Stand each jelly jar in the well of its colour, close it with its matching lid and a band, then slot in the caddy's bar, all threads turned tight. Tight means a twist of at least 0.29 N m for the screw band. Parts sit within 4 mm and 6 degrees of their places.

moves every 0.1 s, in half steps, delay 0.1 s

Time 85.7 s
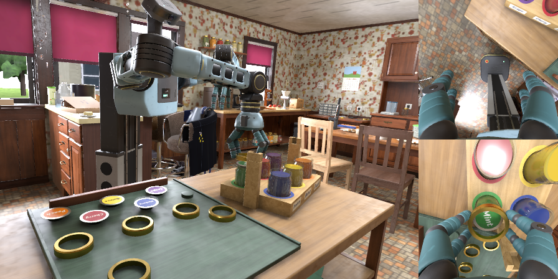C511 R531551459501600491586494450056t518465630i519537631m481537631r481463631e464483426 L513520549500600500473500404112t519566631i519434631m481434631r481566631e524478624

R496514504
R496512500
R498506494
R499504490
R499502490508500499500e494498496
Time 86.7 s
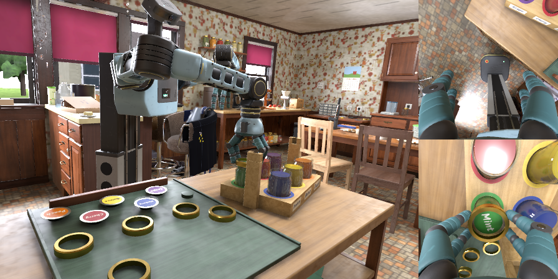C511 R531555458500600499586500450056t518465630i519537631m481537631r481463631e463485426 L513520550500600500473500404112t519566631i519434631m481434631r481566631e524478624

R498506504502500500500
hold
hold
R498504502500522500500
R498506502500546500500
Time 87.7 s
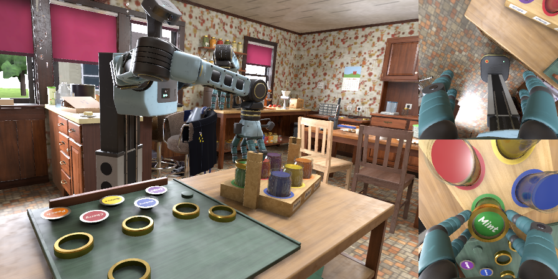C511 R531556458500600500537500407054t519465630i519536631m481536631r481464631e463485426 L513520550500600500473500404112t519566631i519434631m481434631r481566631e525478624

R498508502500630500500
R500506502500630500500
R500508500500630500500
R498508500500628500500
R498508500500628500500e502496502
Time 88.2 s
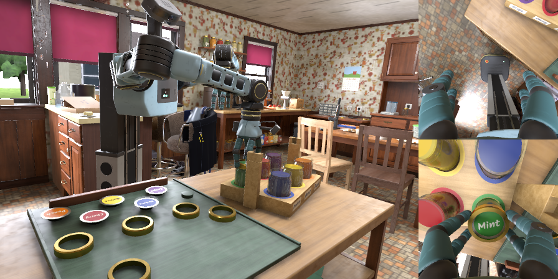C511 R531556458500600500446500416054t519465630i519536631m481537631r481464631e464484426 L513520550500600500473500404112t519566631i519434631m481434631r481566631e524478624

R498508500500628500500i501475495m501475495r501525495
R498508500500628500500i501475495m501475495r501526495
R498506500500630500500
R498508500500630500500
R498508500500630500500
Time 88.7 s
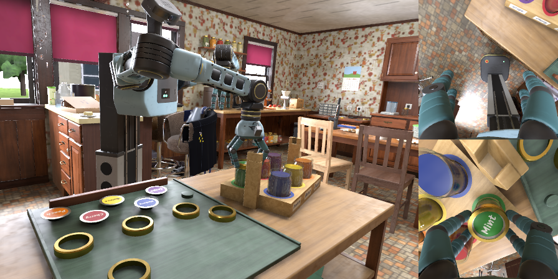C511 R531556458500600500400500505055t519465630i519536631m481537631r481464631e463484426 L513520550500600500473500404112t519566631i519434631m481434631r481566631e524478624

R498508500500628500500i501475495m501475495r501526495e504492504
R498508500500628500500i501475495m501475495r501525495e504492504
R498506500500628500500i501475495m501475495r501525495
R498508500500628500500i501475495m501475495r501526495
R498508498500630500500i501475495m501475495r501526495
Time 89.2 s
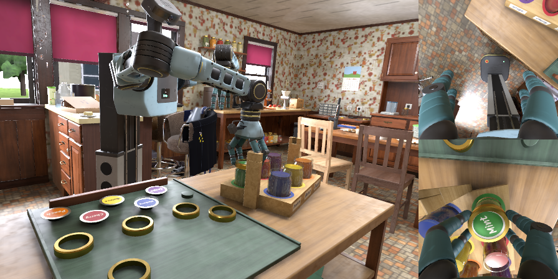C511 R531556458500600500445500584055t519465630i519536631m481537631r481464631e463482426 L513520550500600500473500404112t519566631i519434631m481434631r481566631e524478624

R498508500500630502500i501475495m501475495r501526495
R498508500500630502500i501475495m501475495r501526495
R498508498500628500500i502475495m502475495r502525495e504494504
R498508498500624500500i502475495m502475495r502525495
R498508498500608500500i502475495m502475495r502526495
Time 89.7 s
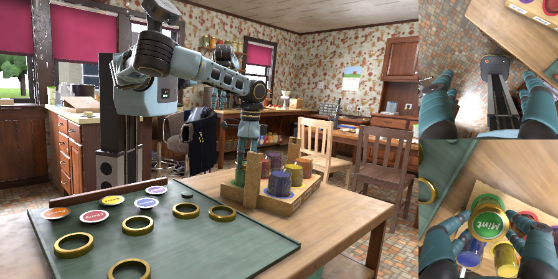C511 R531556458500600500536500593055t519465630i519536631m481537631r481464631e464482426 L513520550500600500473500404112t519566631i519434631m481434631r481566631e524478624

R498508498500584500500i502475495m502475495r502525495
R498506498500552500500i502475495m502475495r502526495
Ri502475495m502475495r502526495
Ri502475495m502475495r502526495
Ri502475495m502475495r502526495
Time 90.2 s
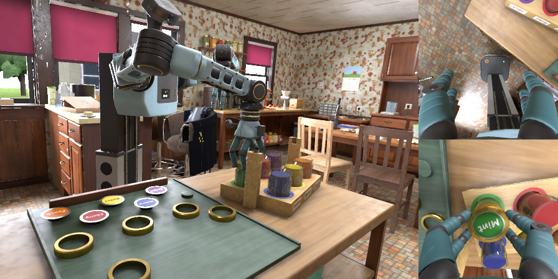C511 R531556458501600500568499573055t519465630i519536631m481537631r481464631e463481426 L513520550500600500473500404112t519566631i519434631m481434631r481566631e524478624

Ri502475495m502475495r502525495
Rt499511498i501481497m501481497r501519497
R498504498t500504500i500494500m500493500r500507500
R500498498t500499500i500501500m500501500r500499500
R500486500500494502500t500497500i500503500m500503500r500497500
R498476504500484502500t500495500i500505500m500505500r500495500
R499468508500458500500t500489500i500509500m500509500r500491500
R497470510500432500500m500507500r500493500
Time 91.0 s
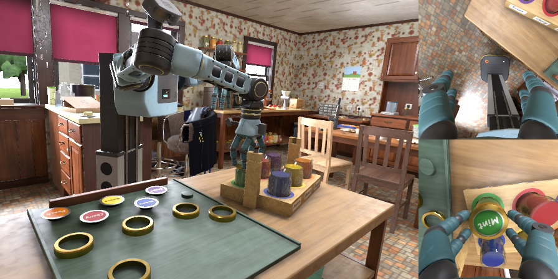C511 R531554458500600501561500579066t519459631i519542631m481542631r481458631e463480426 L513520549500600500473500404112t519566631i519434631m481434631r481566631e524478624

R497478508500404500500t500495500i500504500m500504500r500496500
R496490504500384500500e502496502
R498496502500374500500
R498500500500370500500
R498500500500368500500
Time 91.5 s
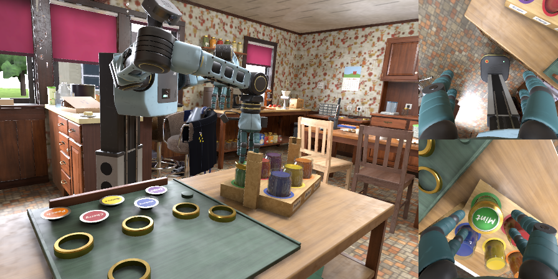C511 R531551459499600500483500599076t519454631i519546631m481546631r481455631e463480426 L513520550500600500473500404112t519566631i519434631m481434631r481566631e524478624

R498500500500368498500
R498498502500368498500
R498498502500368500500e504504502
R498498502500368500500
R498500500500368500500
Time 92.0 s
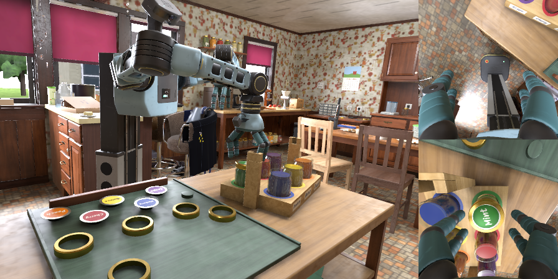C511 R531551459500600500409500540076t519454631i519546631m481546631r481455631e463482426 L513520550500600500473500404112t519566631i519434631m481434631r481566631e524478624

R498500500500368500500
R498500500500368498500e504502502
R498498502500368498500
R498498502500368498500
R498498502500368500500
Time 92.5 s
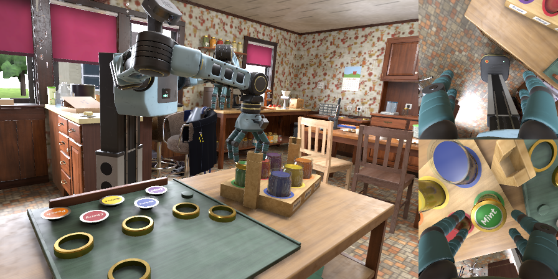C511 R531551459500600500411500454076t519454631i519546631m481546631r481455631e463482426 L513520550500600500473500404112t519566631i519434631m481434631r481566631e524478624

R498502500500372500500
R498510496500382500500
R497520492500398500500e502508500
R497528492500428500500
R500528494500456500500
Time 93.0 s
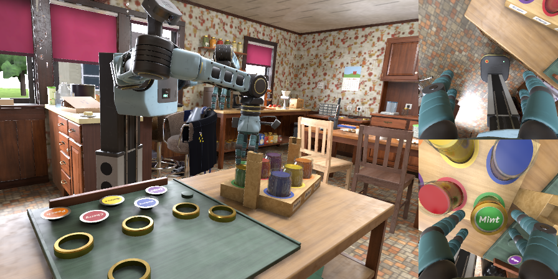C511 R531554458500600500483500402076t519454631i519546631m481546631r481455631e463484425 L513520550500600500473500404112t519566631i519434631m481434631r481566631e524478624

R500520498500478500500
hold
hold
hold
Rt499507501i500494500m500494500r500506500
R496498502500504498500t499513501i500488500m500488500r500512500
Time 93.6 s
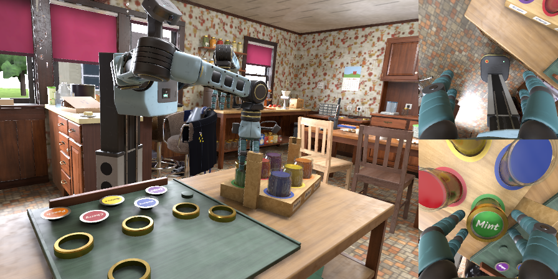C511 R531557458500600500492500400076t519454631i519546631m481546631r481455631e463485425 L513520550500600500473500404112t519566631i519434631m481434631r481566631e524478624

Rt500513500i500488500m500488500r500512500
R498498502500506500500t500512500i500488500m500488500r500512500
R498500500500506500500t500505499i500491499m500491499r500508499
R498504500500506500500t500519496i500470493m500470493r500529493
R498510500500510500500t500531490i500453481m500453481r500546481
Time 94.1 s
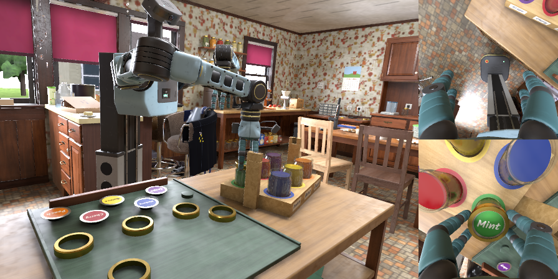C511 R531557458500600500489500401057t519464631i519537631m481537631r481464631e463486425 L513520550500600500473500404112t519566631i519434631m481434631r481566631e524478624

R498514500500524500500t500535487i500449476m500449476r500551476
R498518500500544500500r500550476
R498518498500576500500
R498520498500606500500
R498522498500624500500
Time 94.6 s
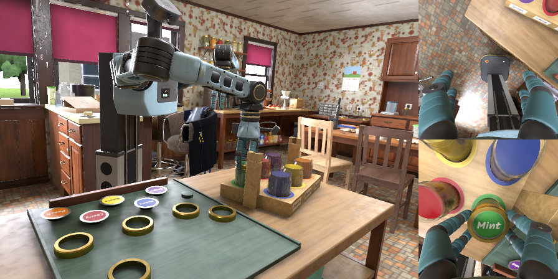C511 R531557458500600499459500409053t520466630i519536631m481535631r481466631e463486426 L513520550500600500473500404112t519566631i519434631m481434631r481566631e525478624

R498522498502632500500
R498522498502632500500
R496522498502634500500
R496524498500634500500
R496524498500634500500
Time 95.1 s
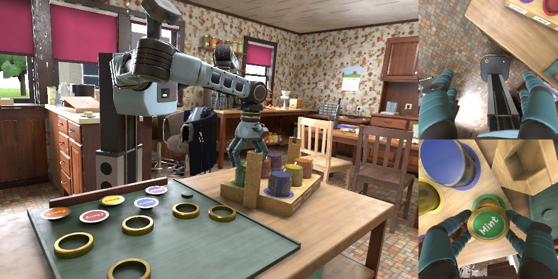C511 R531557458500600500402500482053t520466630i519535631m481535631r481466631e464487426 L513520550500600500473500404112t519566631i519434631m481434631r481566631e525478624

R496522498500632500500
R496522498500632500500
R496524498500632500500
R496524498500630500500
R496522498500616500500
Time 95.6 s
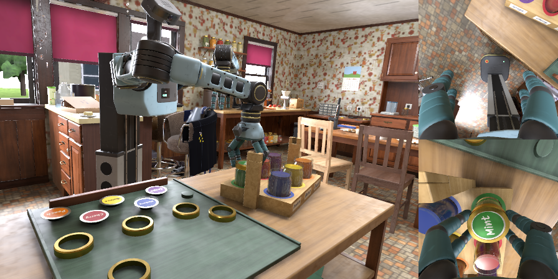C511 R531557458500600500430500571053t520466630i519535631m481535631r481466631e463488425 L513520550500600500473500404112t519566631i519434631m481434631r481566631e525478624

R496522498500600500500
R496524498498584502500
R496524500498576502500
R496524500498572502500
R496524500500572502500
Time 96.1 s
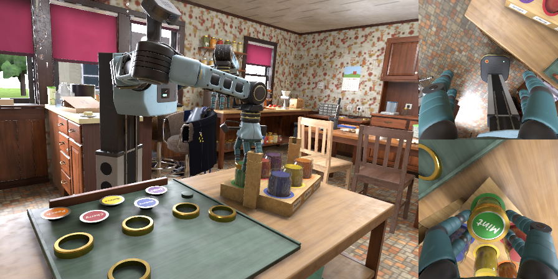C511 R531558458500600500492500600053t520466630i519535631m481535631r481466631e463488425 L513520550500600500473500404112t519566631i519434631m481434631r481566631e525478624

R496524498500570502500
R496524500500570502500
R496522500498572502500
R498524498498570502500
R500524498500558502500
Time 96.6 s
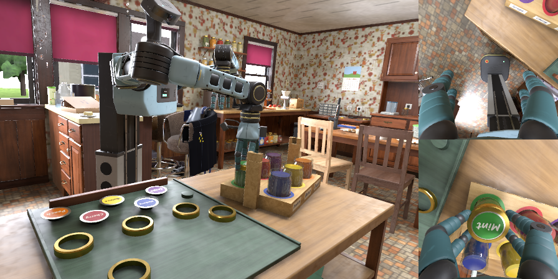C511 R531558458501600500542499591053t520466630i519535631m481535631r481466631e463488425 L513520550500600500473500404112t519566631i519434631m481434631r481566631e525478624

R500524498500542502500
R500522498500532502500
R502502498500490500500
hold
hold
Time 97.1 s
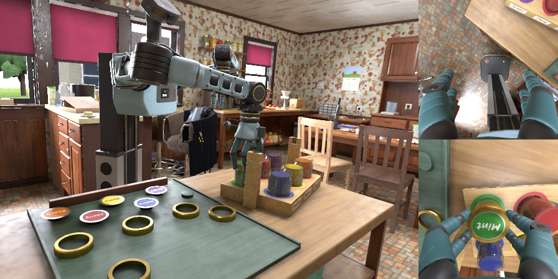C511 R531557458501600501557499582053t520466630i519535631m481535631r481466631e463489425 L513520550500600500473500404112t519566631i519434631m481434631r481566631e524478624

hold
hold
R498502502t499518497i500472493m500472493r500528493
R498498502t500499500i500501500m500499500r500501500
R498496502t500498500i500502500m500502500r500498500
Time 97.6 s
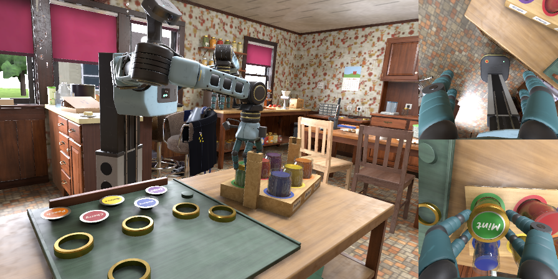C511 R531557458501600501554499584054t520465630i519536631m481535631r481465631e463489425 L513519550500600500473500404112t519566631i519434631m481434631r481566631e524478624

R498490502t500496500i500504500m500504500r500496500
R494472500500498500500t500494500i500506500m500506500r500494500
R486456495500494500500t499494501i500506500m500506500r500494500
R461448483500486500500t499496501i500503500m500504500r500496500
R432448471500476500500t499499500m500501500
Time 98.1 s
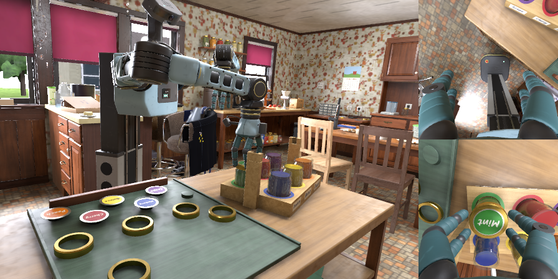C511 R530553457501600501552499585069t520458631i519543631m481542631r481458631e460487424 L513520550500600500473500404112t519566631i519434631m481434631r481566631e524478624

R404458457500466500500t499501500i500499500
R388472450500460502500
R377490445498456502500
R377504445498456502500
R379522445498456502500
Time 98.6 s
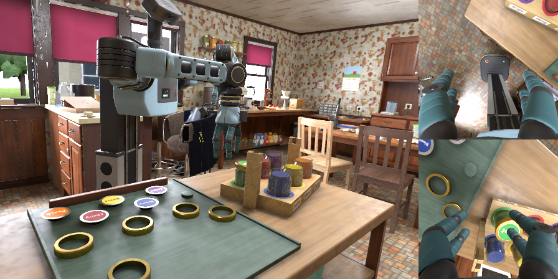C511 R509546447501600500528499596068t518458631i519542631m481542631r481458631e435489417 L513520549500600500473500404112t519566631i519434631m481434631r481566631e524478624

R382538449500458502500
R386552450500458502500
R388560452498460502500
R390566452498460502500e384526537
R390566452498460502500e389522545
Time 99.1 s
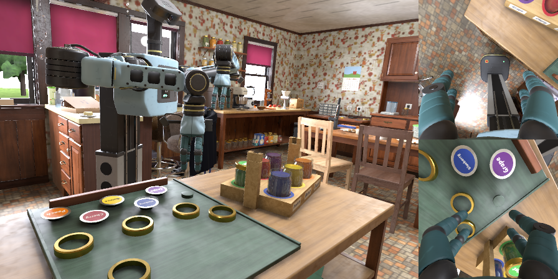C511 R484555436501600500497500600068t518458631i519542631m481542631r481458631e407495421 L513520549500600500473500404112t519566631i519434631m481434631r481566631e524478624

R394566454498462502500e397516550
R398562456498464502500e408510553
R415552464498470502500
R434542473498476502500
R461526485
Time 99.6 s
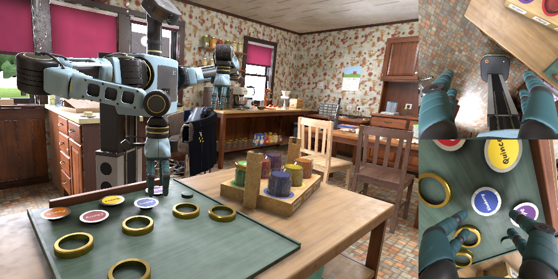C511 R463569426501600500471500596068t518458631i519542631m481542631r481458631e388497431 L513519549500600500473500404112t519566631i519434631m481434631r481566631e525478624

hold
R494502500500498500500
hold
hold
hold
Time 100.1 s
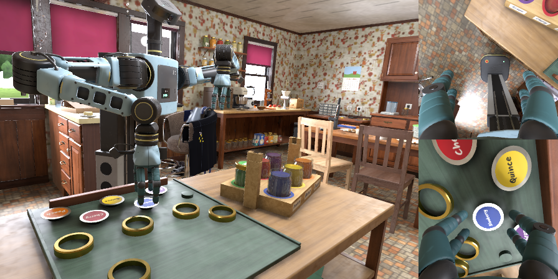C511 R460571425500600500466500594068t518458631i519542631m481542631r481458631e386497432 L513520549500600500473500404112t519566631i519434631m481434631r481566631e525478624

R500508502
R500518502
R500526502
R500528502
R500522502
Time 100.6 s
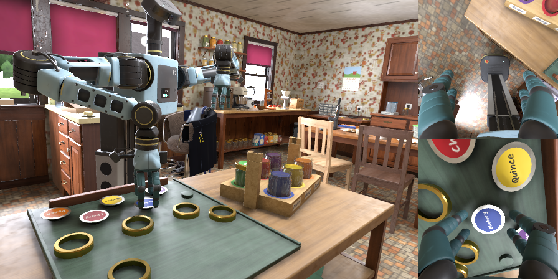C511 R460574425500600500466500594068t518458631i519542631m481542631r481458631e387496432 L513520549500600500473500404112t519566631i519434631m481434631r481566631e525478624

R498516502
R498508502
hold
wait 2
R500498502498498500500t500506500i500494500m500494500r500506500
R500498502498496500500t500502500i500498500m500498500r500502500
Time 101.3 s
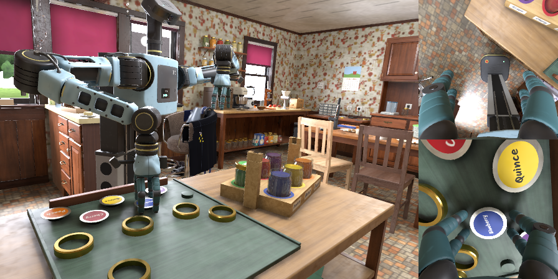C511 R460577425500600500466500594068t518458631i519542631m481542631r481458631e388496431 L513520549500600500473500404112t519566631i519434631m481434631r481566631e525478624

Rt500502500i500498500m500498500r500503500
R498498502500494500500t500505500i500495500m500495500r500505500
R498498502500494500500
R498498502500494500500t500505500i500495500m500495500r500505500
R498498502500492500500t500504500i500495500m500495500r500505500
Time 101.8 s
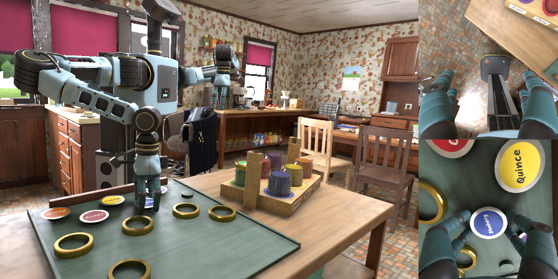C511 R460577425500600500463500593054t518465631i519536631m481536631r481464631e389496430 L513520549500600500473500404112t519566631i519434631m481434631r481566631e525478624

R500496504500490500500t500501500i500498500m500498500r500502500
R510480505500490500500
R527462508500490500500e511508491
R553440512500484500500
R575426516500478500500
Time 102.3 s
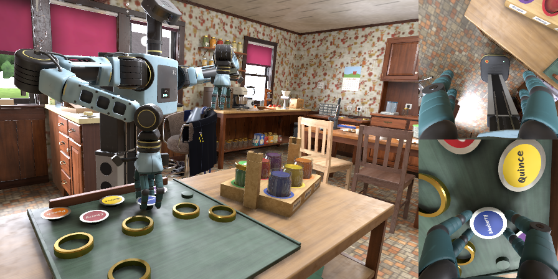C511 R463574425500600500457500590052t518466631i519534631m481535631r481466631e391497429 L513520549500600500473500404112t519566631i519434631m481434631r481566631e525478624

R592416519500474500500
R600412521500474498500
R600410521500474500500
R600410522500472500500
R600410521500472500500
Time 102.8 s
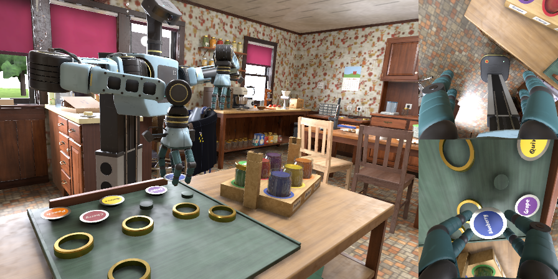C511 R483556429500600500440500580052t518466631i519534631m481535631r481466631e410494420 L513520549500600500473500404112t519566631i519434631m481434631r481566631e525478624

R602412522500472498500
R610422524500472498500
R616436525500468498500e622462497
R624456527500466498500e627464506
R628470526500466498500e628462518
